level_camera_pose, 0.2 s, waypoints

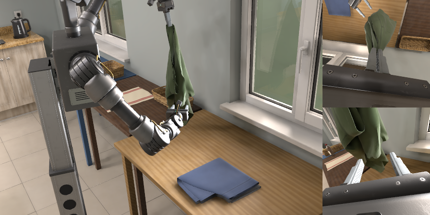R 40 824 1724, 20 3 98, 98 1 -20, 64. L 12 401 1870, 16 98 -7, -38 13 91, 3. Base. Camera 1836, -3 43 90, 100 8 0
R510706681520503598598501480064 L503600717516598493462513591003 B500500500

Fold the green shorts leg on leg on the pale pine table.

R510706681520503598598500480064 L503600718516598493462513591000
